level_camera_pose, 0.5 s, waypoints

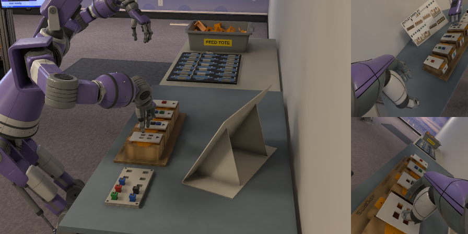R -119 727 1619, 1 100 3, 17 -3 98, 27, tips 15 25 124, 24 68 125, 6 68 125, -10 40 66. L -164 526 2179, 0 100 0, -81 0 59, 48, tips 15 -15 125, 24 -78 125, 6 -79 125, -10 -40 67. Base. Camera 843, 0 39 92, 100 0 0
R470682655501600503517497598027t500500500i500500500m500500500r500500500 L459632795500600500419500559048t500500500i500500500m500500500r500500500 B500500500

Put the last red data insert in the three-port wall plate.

R458686604501600508517492598027r500501499
